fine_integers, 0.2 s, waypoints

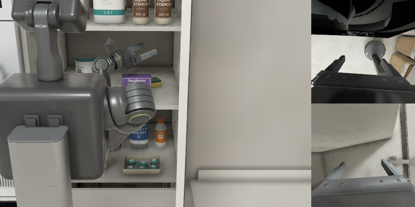R 588 -258 1455, 42 -87 26, -90 -44 -3, 110. L 311 321 1308, 0 0 -100, 0 -100 0, 110. Camera -954 -269 1788, 94 -2 -35, -1 -100 1
58841,-25807,145468,12778,-8354,17116,11000,31058,32098,130847,31405,0,-31,11000

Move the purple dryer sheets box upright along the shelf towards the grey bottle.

58555,-23887,144397,12620,-9303,15523,11000,31070,32086,130848,31410,-1,-15,11000
